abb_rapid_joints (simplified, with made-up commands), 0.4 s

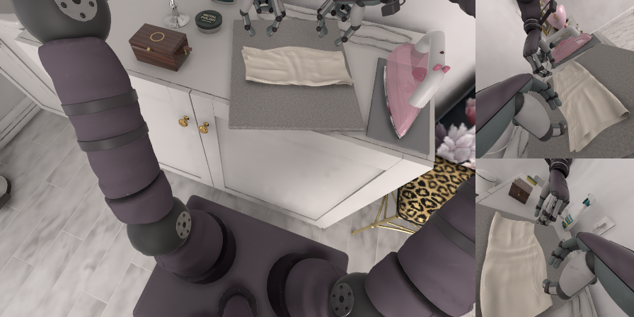R joints 1 35 33 73 -5 53 -48, 665 -3 952, 8 13 -99, 34 93 15, 30, tips 15 19 140, 23 64 140, 6 64 140, -9 33 70, -23 31 62. L joints 15 23 26 77 12 65 -69, 621 182 951, 5 -14 -99, -34 93 -15, 30, tips 15 -19 140, 23 -64 140, 7 -64 140, -9 -33 70, -23 -32 62. Torso joints 332. Camera 32 24 1357, 43 17 -89, 36 -93 0
T_ROB_R: MoveAbsJ [0.7,34.6,33.2,72.8,-4.6,52.8,-47.8], v10, fine, tool0;
T_ROB_R: g_MoveTo 30.4;
T_ROB_R: Set_thumb [15.2,18.8,139.5];
T_ROB_R: Set_index [23.3,63.9,140.3];
T_ROB_R: Set_middle [6.0,64.5,140.5];
T_ROB_R: Set_ring [-8.9,32.5,70.2];
T_ROB_R: Set_little [-22.6,31.5,62.2];
T_ROB_L: MoveAbsJ [15.0,22.8,25.7,76.9,12.2,64.9,-68.7], v10, fine, tool0;
T_ROB_L: g_MoveTo 30.0;
T_ROB_L: Set_thumb [14.8,-19.0,139.5];
T_ROB_L: Set_index [23.5,-64.1,140.4];
T_ROB_L: Set_middle [6.8,-64.0,140.1];
T_ROB_L: Set_ring [-9.1,-32.5,70.5];
T_ROB_L: Set_little [-22.6,-31.8,62.2];
Set_torso [332.2];

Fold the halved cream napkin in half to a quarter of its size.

T_ROB_R: MoveAbsJ [0.6,35.2,38.2,73.4,-3.9,63.3,-57.3], v150, fine, tool0;
T_ROB_R: g_MoveTo 30.6;
T_ROB_R: Set_thumb [15.2,19.0,139.5];
T_ROB_R: Set_index [23.3,64.0,140.3];
T_ROB_R: Set_middle [5.9,64.6,140.5];
T_ROB_R: Set_ring [-8.9,32.5,70.3];
T_ROB_R: Set_little [-22.6,31.5,62.3];
T_ROB_L: MoveAbsJ [8.1,28.4,25.3,70.8,5.3,66.2,-62.8], v150, fine, tool0;
T_ROB_L: g_MoveTo 30.1;
T_ROB_L: Set_thumb [14.5,-19.2,139.4];
T_ROB_L: Set_index [23.4,-63.3,140.4];
T_ROB_L: Set_ring [-9.1,-32.5,70.6];
T_ROB_L: Set_little [-22.6,-31.8,62.3];
